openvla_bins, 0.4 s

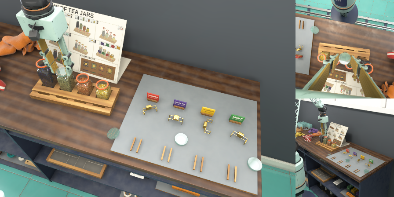R -339 -121 887, -2 63 78, -97 -20 13, 52. Base. Camera 1656, 4 -62 -78

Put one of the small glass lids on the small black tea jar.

71 86 138 128 128 128 68 128 128 128
